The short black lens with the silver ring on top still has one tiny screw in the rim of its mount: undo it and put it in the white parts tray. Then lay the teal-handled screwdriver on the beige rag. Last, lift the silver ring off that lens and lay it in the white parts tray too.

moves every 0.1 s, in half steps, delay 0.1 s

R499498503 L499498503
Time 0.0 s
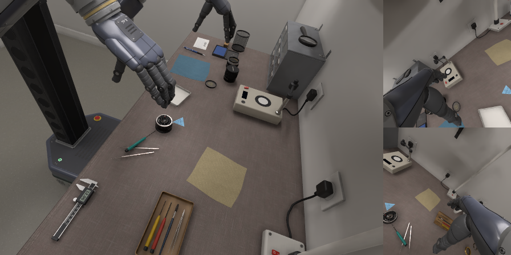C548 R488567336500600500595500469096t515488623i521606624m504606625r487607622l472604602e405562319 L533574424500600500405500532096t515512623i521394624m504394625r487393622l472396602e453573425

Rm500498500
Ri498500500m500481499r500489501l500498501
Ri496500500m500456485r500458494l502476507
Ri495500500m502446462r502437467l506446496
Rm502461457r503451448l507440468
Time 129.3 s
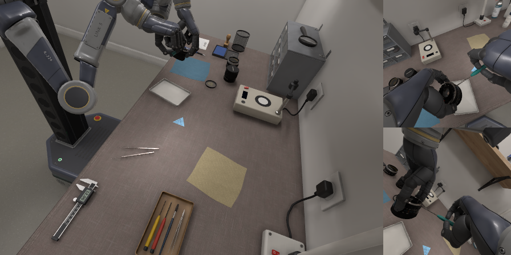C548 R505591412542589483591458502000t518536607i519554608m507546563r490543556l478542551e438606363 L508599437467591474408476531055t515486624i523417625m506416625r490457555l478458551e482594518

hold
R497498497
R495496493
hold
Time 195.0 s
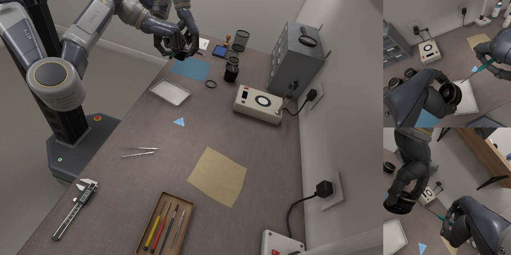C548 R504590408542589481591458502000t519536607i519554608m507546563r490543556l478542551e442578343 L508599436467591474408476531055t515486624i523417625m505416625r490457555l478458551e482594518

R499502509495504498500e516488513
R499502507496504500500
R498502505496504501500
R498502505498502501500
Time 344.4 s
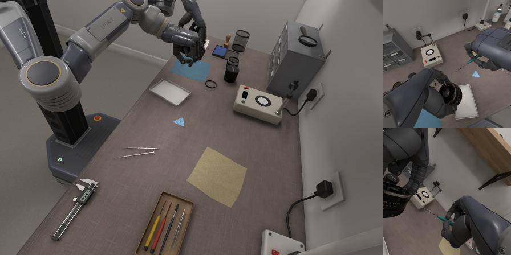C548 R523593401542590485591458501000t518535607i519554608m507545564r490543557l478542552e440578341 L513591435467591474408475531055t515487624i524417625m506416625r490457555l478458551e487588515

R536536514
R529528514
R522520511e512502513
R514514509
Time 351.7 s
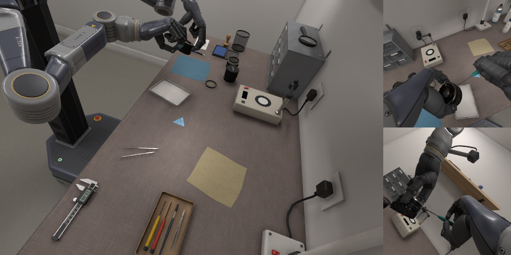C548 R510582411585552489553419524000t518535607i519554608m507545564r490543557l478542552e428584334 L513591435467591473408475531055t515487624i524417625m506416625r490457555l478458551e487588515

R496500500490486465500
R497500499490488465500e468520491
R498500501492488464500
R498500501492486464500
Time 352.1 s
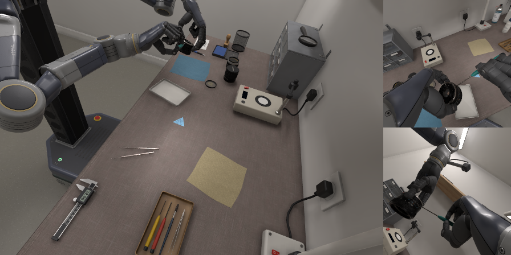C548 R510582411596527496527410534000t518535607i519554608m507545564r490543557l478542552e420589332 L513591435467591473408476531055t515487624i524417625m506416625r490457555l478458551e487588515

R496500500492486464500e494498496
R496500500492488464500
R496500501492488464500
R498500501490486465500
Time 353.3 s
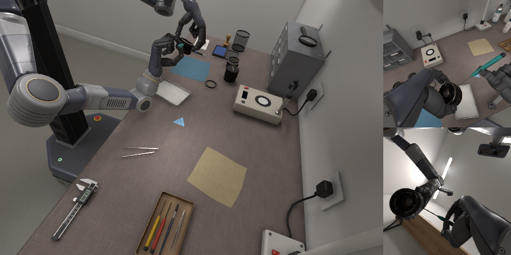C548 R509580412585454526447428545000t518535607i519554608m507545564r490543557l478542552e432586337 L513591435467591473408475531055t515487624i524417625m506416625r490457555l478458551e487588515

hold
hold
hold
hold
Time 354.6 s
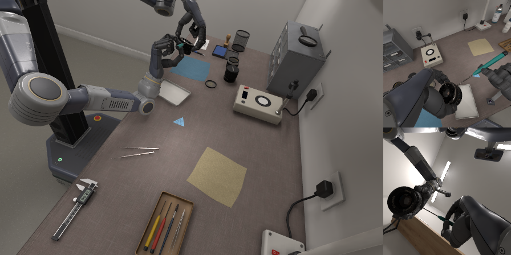C548 R509580410585454526447428544000t518535607i519554608m507545564r490543557l478542552e431585336 L513591435467591473408475531055t515487624i524417625m506416625r490457555l478458551e487588515

R497494497508514536500
R497492497513522555500
R497492497516526567500
R496494500514522561500
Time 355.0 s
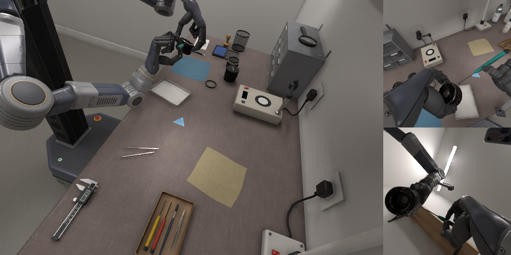C548 R510580408598482512479412543000t518535607i519554608m507545564r490543557l478542552e420587330 L513591435467591473408475531055t515487624i524417625m506416625r490457555l478458551e487588515

R497496499509518550500e452544504
R499496498510518546500e456564520
R499492498512516545500
R499492498512516545500
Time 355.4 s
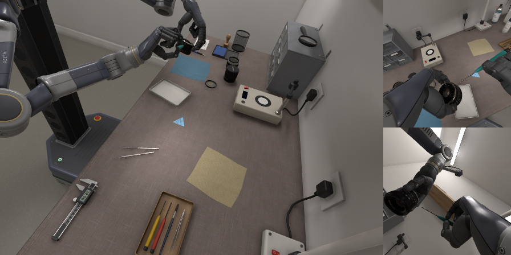C548 R510580407598521498520409535000t518535607i519554608m507545564r490543557l478542552e412597332 L513591435467591474408475531055t515487624i524417625m506416625r490457555l478458551e487588515

R502496499510516546500
R502500499510518548500
R501500497511518549500
R503498497512522558500e579468531
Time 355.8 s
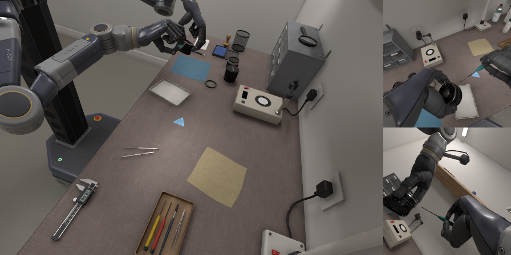C548 R510580406584553489554419523000t518535607i519554608m507545564r490543557l478542552e425589334 L513591435467591474408475531055t515487624i524417625m506416625r490457555l478458551e487588515

R503498497513524566500
R500500500513520559500
R502500499510518548500
R512510491507512529500
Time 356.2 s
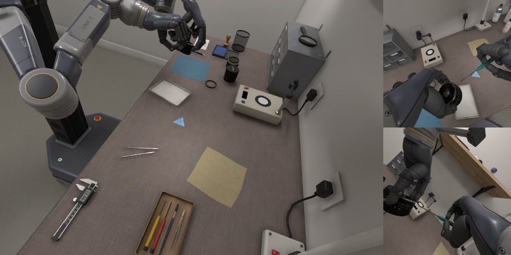C548 R510581406551585485586449506000t518535607i519554608m507545564r490543557l478542552e441581343 L513591435467591473408475531055t515487624i524417625m506416625r490457555l478458551e487588515

R526522483503504512500
R542536477
R554548474e484520493
R561552480e491518499
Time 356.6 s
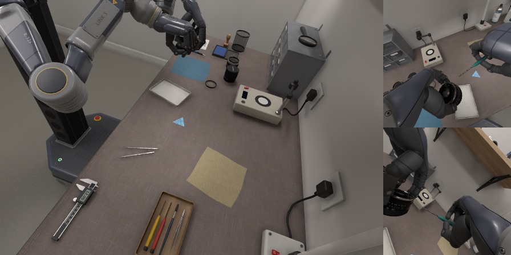C548 R517588402542590485591458502000t518535607i519554608m507545564r490543557l478542552e440584343 L513591435467591473408476531055t515487624i524417625m506416625r490457555l478458551e487588515

R560552489e499518509
R552546496e503516514
R543536500e506512515
R533528502e508508514
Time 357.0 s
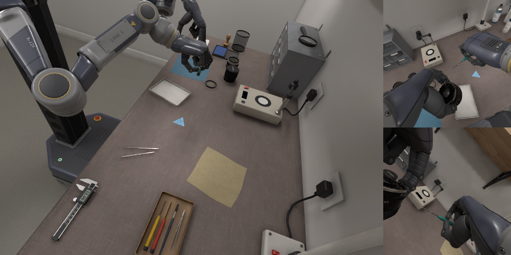C548 R530599400542590485591458502000t518535607i519554608m507545564r490543557l478542552e440587346 L513591435467591473408475531055t515487624i524417625m506416625r490457555l478458551e487588515

R525520503
R518514501
R513512501
R507506501 Lt505458487m500521496
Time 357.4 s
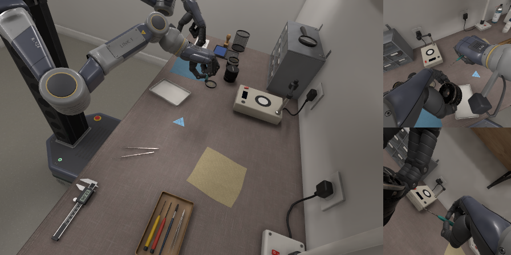C548 R536603400542589485591458502000t518535607i519554608m507545564r490543557l478542552e441588348 L513591435467591473408475531055t515487624i524417625m506416625r490457555l478458551e487588515

hold
hold
hold
hold
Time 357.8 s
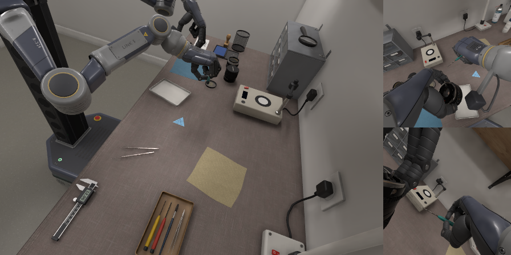C548 R537604400542589485591458502000t518535607i519554608m507545564r490543557l478542552e442588348 L513591435467591473408475531055t517487625i524417625m506417625r490457555l478458551e487588515

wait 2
Re503490497
Re506470487
R498498501e510450481
Re510442481 Lt502458487
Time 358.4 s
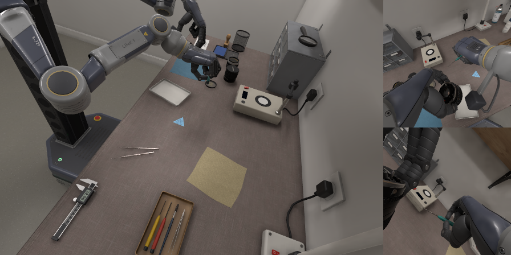C548 R537604400542589485590458502000t518535607i519554608m507545564r490543557l478542552e443582345 L513591435467591473408475531055t517487625i524417625m506417625r490457555l478458551e487588515

Re509444486
Re505462491
hold
hold
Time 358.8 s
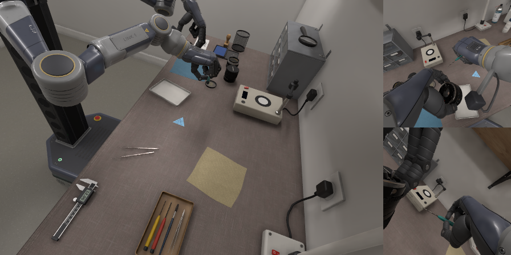C548 R537604400542589485590457502000t518535607i519554608m507545564r490543557l478542552e444574343 L513591435467591473408475531055t516487624i524417625m506416625r490457555l478458551e487588515

R497500499
hold
hold
R485488500
R464472497
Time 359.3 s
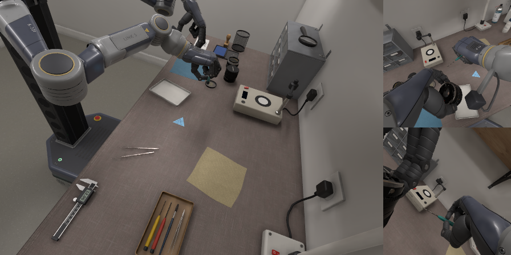C548 R536604400542589485591458502000t518535607i519554608m507545564r490543557l478542552e443574343 L513591435467591473408475531055t516487624i524417625m506416626r490457555l478458551e487588515

R447456497
R436446497e485472478
R433442505e487468479
R432444514e492474486
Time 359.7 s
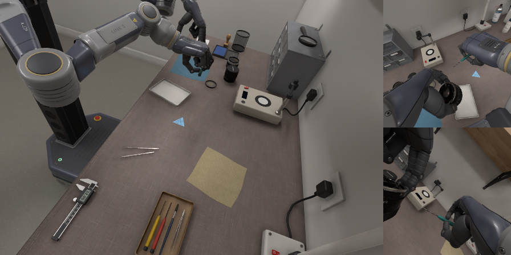C548 R525594400543589485590457502000t518535607i519554608m507545564r490543557l478542552e440569338 L513591435467591473408476531055t516487624i524417625m506416626r490457555l478458551e487588515

R441452519e500478496
R453460523e508480503
R465472525e514480509
R473482524
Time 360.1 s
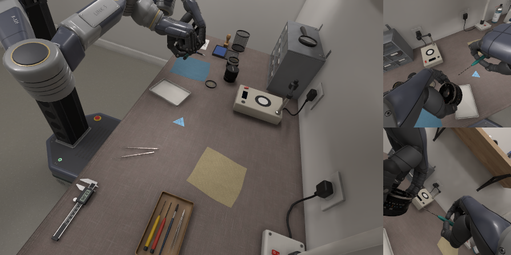C548 R513584404543589485590457502000t518535607i519554608m507545564r490543557l478542552e441564338 L513591435467591473408475531055t516487624i524417625m506416626r490457555l478458551e487588515

R480488519
R485490517
R490496513
R496500510
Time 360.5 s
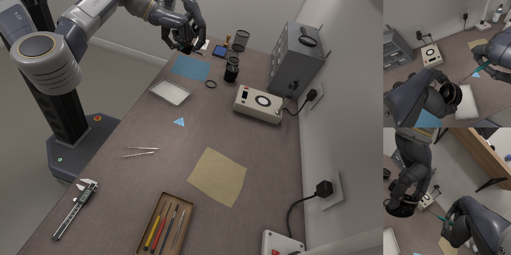C548 R510582408542589485590457502000t518535607i519554608m507545564r490543557l478542552e443563340 L513591435467591473408475531055t516487624i524417625m506416626r490457555l478458551e487588515

R499502507
R500502504
R500500504
R498500505
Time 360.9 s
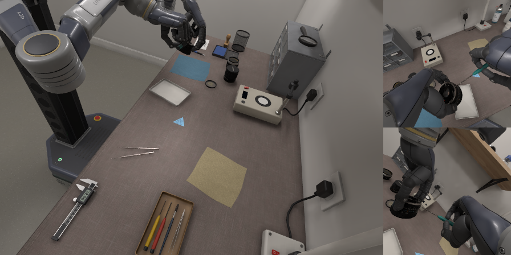C548 R510583409542589485591458502000t518535607i519554608m507545564r490543557l478542552e444563341 L513591435467591473408475531055t516487624i524417625m506416626r490457555l478458551e487588515

hold
hold
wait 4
Lt502458487m500521494
hold
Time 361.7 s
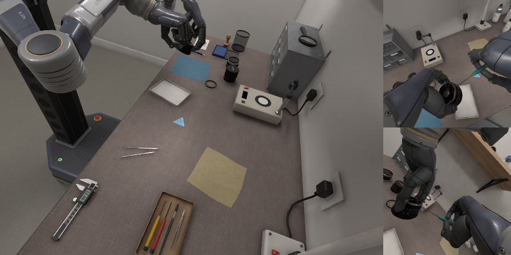C548 R510583410542589485591458502000t518535607i519554608m507545564r490543557l478542552e445563342 L513591435467591473408475531055t516487624i524417625m506416625r490457555l478458551e487588515

hold
hold
hold
R497496499
R497494499
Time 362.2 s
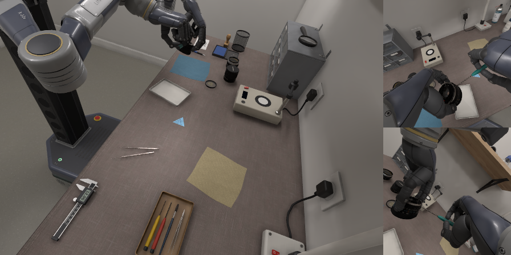C548 R510583410542589485591458502000t518535607i519554608m507545564r490543557l478542552e445563342 L513591435467591473408475531055t515486624i524417625m506416625r490457555l478458551e487588515

hold
R498498501
hold
R497500503
hold
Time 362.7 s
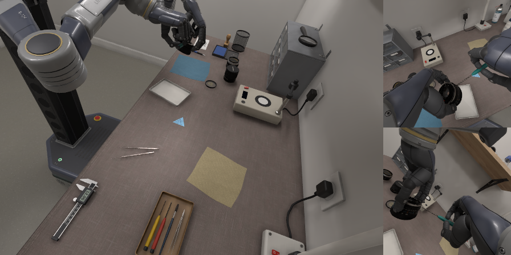C548 R510582410542589485591458502000t518535607i519554608m507545564r490543557l478542552e445563342 L513591435467591473408475531055t515486624i524417625m506416625r490457555l478458551e487588515

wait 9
R498498501
hold
R498500501 Lt505458487
R498500501
hold
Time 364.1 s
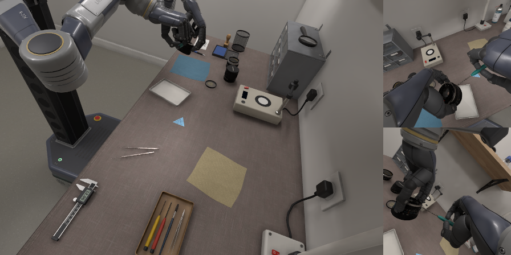C548 R510583410542589485591458502000t518535607i519554608m507545564r490543557l478542552e445563342 L513591435467591473408475531055t515487624i524417625m506416625r490457555l478458551e487588515

hold
hold
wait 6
R496500501
hold
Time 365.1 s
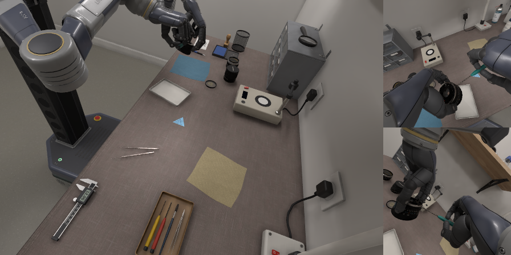C548 R510583410542589485591458502000t518535607i519554608m507545564r490543557l478542552e445563342 L513591435467591473408475531055t516487624i524417625m506416625r490457555l478458551e487588515

hold
hold
R498498501
hold
Lt502458487
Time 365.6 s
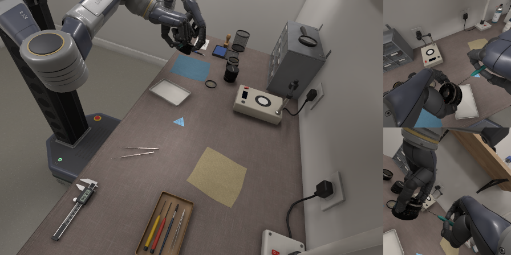C548 R510583411542589485591458502000t518535607i519554608m507545564r490543557l478542552e445563342 L513591435467591473408475531055t516487624i524417625m506416625r490457555l478458551e487588515

hold
hold
hold
R496500500496496484500
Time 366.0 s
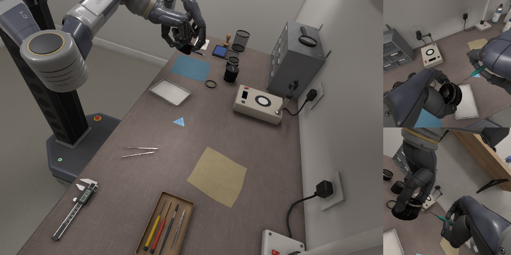C548 R510583411542589485591458502000t518535607i519554608m507545564r490543557l478542552e445563342 L513591435467591473408475531055t514486624i524417625m506416625r490457555l478458551e487588515

R496500500494490470500
R494500500493486466500e471520475
R493500499492486464500
R494500500492488464500e472522479
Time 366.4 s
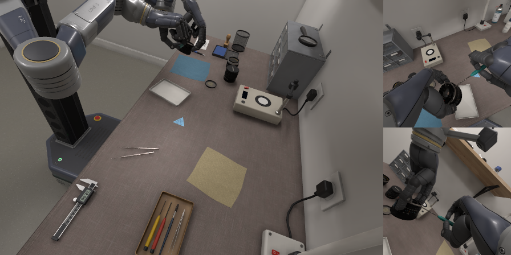C548 R510582411561578485579440511000t518535607i519554608m507545564r490543557l478542552e440567338 L513591435467591473408475531055t514486624i524417625m506416625r490457555l478458551e487588515

R496502500492488464500
R496500500492486464500
R496498500492486464500e467526481 Lt505458487
R496498500492488464500
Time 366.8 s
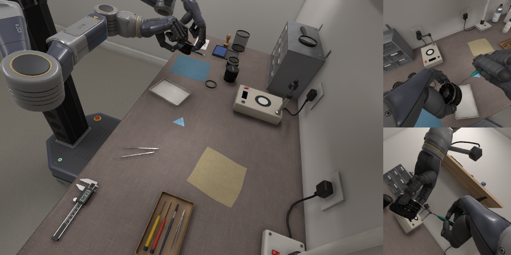C548 R510582411581558489559422522000t518535607i519554608m507545564r490543557l478542552e433573333 L513591435467591473408475531055t514486624i524417625m506416625r490457555l478458551e487588515

R496500500492488464500
R496500500490486465500e471518488
R496500500490486465500
R496500501492488464500
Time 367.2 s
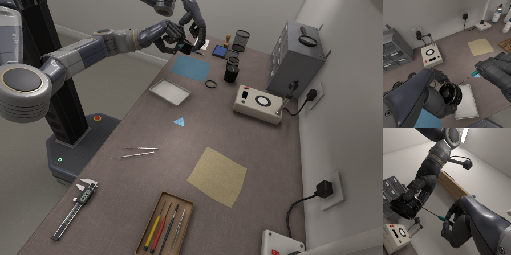C548 R510581411594534494534411532000t518535607i519554608m507545564r490543557l478542552e427578331 L513591435467591473408475531055t515487624i524417625m506416625r490457555l478458551e487588515

R496500501492488464500e490510497
R497500499492486464500
R497500499492486464500
R496500501492486464500
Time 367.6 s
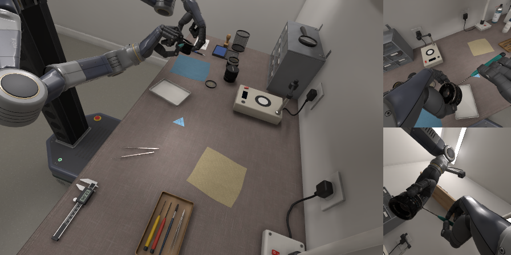C548 R510581411600508502506408539000t518535607i519554608m507545564r490543557l478542552e425580330 L513591435467591473408475531055t515487624i524417625m506416625r490457555l478458551e487588515

R496500501492486464500
R498500501492488464500
R498500501492488464500
R496502501490486465500
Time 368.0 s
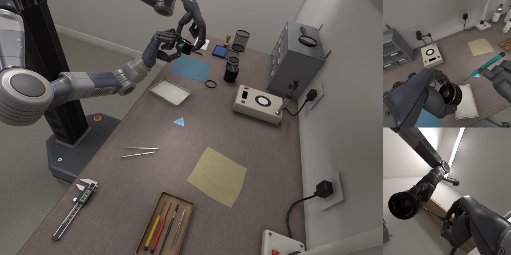C548 R510580411597481513478413543000t518535607i519554608m507545564r490543557l478542552e429580333 L513591435467591473408475531055t515487624i524417625m506416625r490457555l478458551e487588515

R496502501490486465500
R497500499493488466500
R500500500494488468500
R498498501496492480500
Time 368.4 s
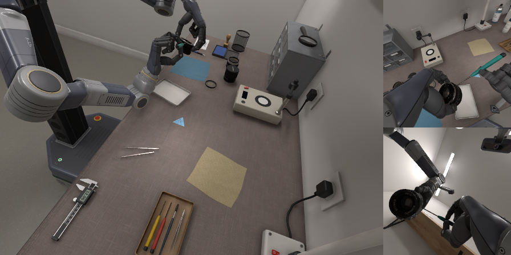C548 R509580412588458524452425545000t518535607i519554608m507545564r490543557l478542552e435581337 L513591435467591473408476531055t515487624i524417625m506416625r490457555l478458551e487588515

R498498501
hold
hold
hold
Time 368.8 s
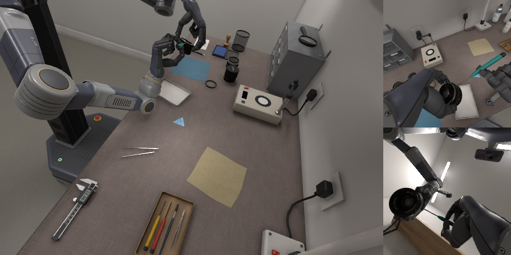C548 R509580412584453527446428544000t518535607i519554608m507545564r490543557l478542552e436581338 L513591435467591473408476531055t515487624i524417625m506416625r490457555l478458551e487588515

hold
R497498499
R497498497
R497496497
R496496495501502502500
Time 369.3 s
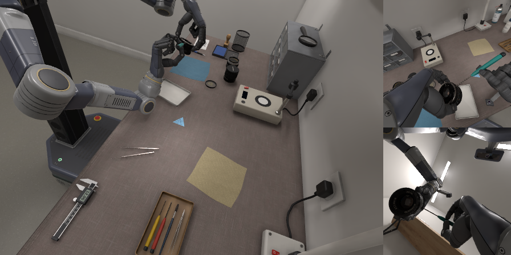C548 R509580411585454527447428544000t518535607i519554608m507545564r490543557l478542552e435581338 L513591435467591473408475531055t515487624i524417625m506416625r490457555l478458551e487588515

R496496495504508516500
R497494497508514536500e473490474
R497492497513520555500
R497492497516526567500
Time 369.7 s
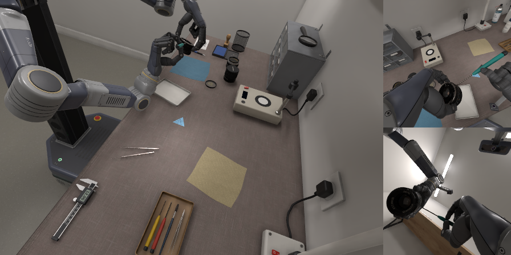C548 R510580410594470518465417544000t518535607i519554608m507545564r490543557l478542552e429579332 L513591435467591473408475531055t515487624i524417625m506416625r490457555l478458551e487588515

R496494500513524566500e439530477
R496494501513520559500e439560494
R497492499513520555500e455572512
R499492498512520551500e492544518
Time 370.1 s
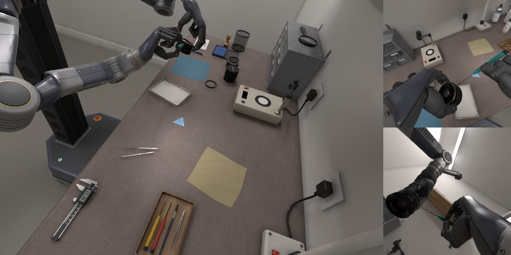C548 R510580409599516499515408536000t518535607i519554608m507545564r490543557l478542552e417590331 L513591435467591473408475531055t515487624i524417625m506416625r490457555l478458551e487588515

R500494500511518549500e532500515
R501498502511518549500
R503500501512520551500e565472523
R504500500513522559500e574488546
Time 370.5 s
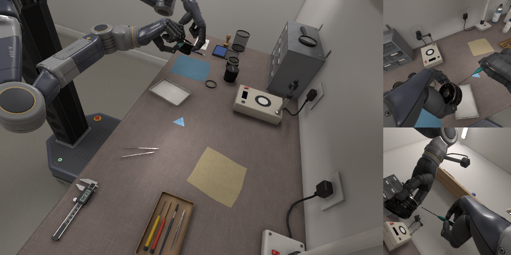C548 R510580408585552489553418524000t518535607i519554608m507545564r490543557l478542552e427587335 L513591435467591474408475531055t515487624i524417625m506416625r490457555l478458551e487588515

R503500501514524568500
R501502504515522563500
R501498502511518549500
R498500501506510530500
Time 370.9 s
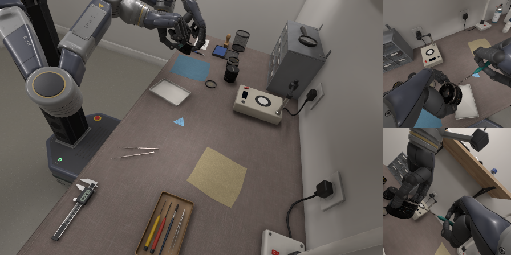C548 R510582409551585485586450505000t518535607i519554608m507545564r490543557l478542552e443582346 L513591435467591473408475531055t515487624i524417625m506416625r490457555l478458551e487588515

R496500501
R496500501
R498500501
R499500503
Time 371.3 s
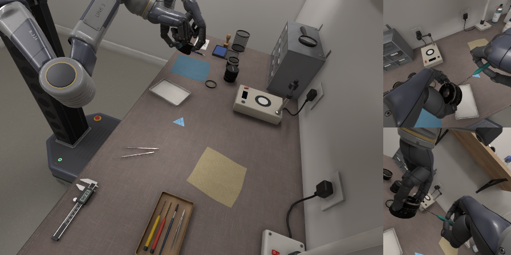C548 R509582409542589485590457502000t518535607i519554608m507545564r490543557l478542552e445580347 L513591435467591473408476531055t515487624i524417625m506416625r490457555l478458551e487588515

hold
hold
hold
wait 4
R499500503
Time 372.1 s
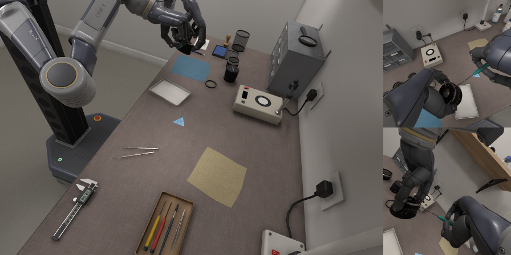C548 R509582409543589485590457502000t518535607i519554608m507545564r490543557l478542552e445580347 L513591435467591473408475531055t515487624i524417625m506416625r490457555l478458551e487588515

hold
R497500503 Lt503458487m501521494
R497500503
hold
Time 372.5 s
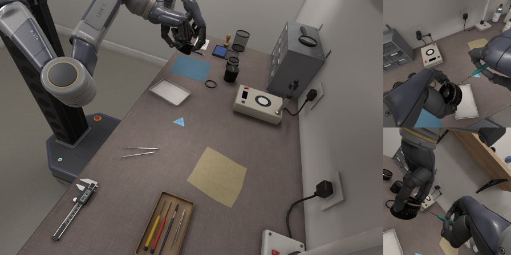C548 R510582410543589485590457502000t518535607i519554608m507545564r490543557l478542552e445581348 L513591435467591473408475531055t515487624i524417625m506416625r490457555l478458551e487588515

hold
R498498501
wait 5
R497500497
hold
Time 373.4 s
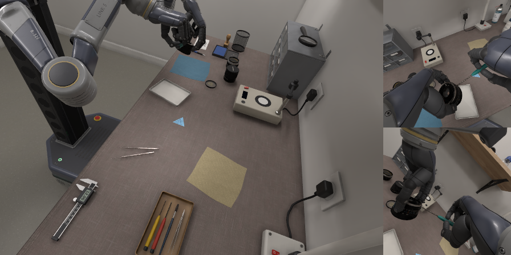C548 R510582410543589485590457502000t518535607i519554608m507545564r490543557l478542552e445581348 L513591435467591473408475531055t515487624i524417625m506416625r490457555l478458551e487588515

R496498495
hold
hold
R497498499
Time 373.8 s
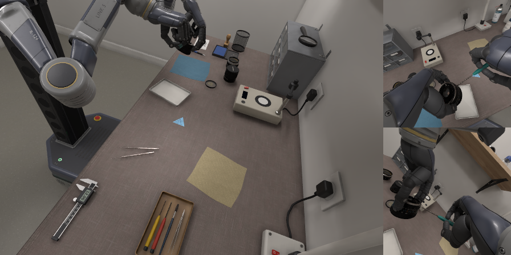C548 R509582409543589485590457502000t518535607i519554608m507545564r490543557l478542552e445581347 L513591435467591473408475531055t515487624i524417625m506416625r490457555l478458551e487588515

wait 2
Re499494496
Re499476487
Re499458481
Re498448479
